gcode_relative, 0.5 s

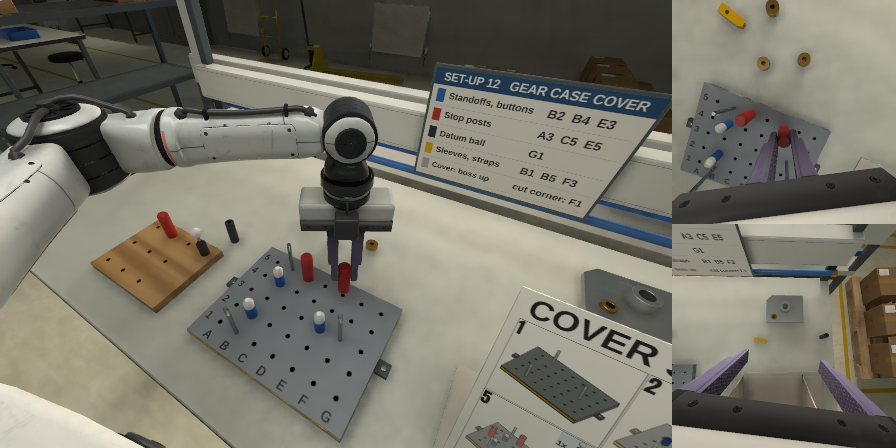R 438 -334 309, 28 -9 -95, -31 -95 0, 128. L 455 136 93, 0 0 -100, 36 -93 0, 22. Base. Camera 148 31 499, 69 27 -67, 37 -93 0

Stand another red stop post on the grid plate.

T2 G91 G1 X-0.3 Y1.1 Z-5.5 A-0.2 B0.5 C0.0 S0.0
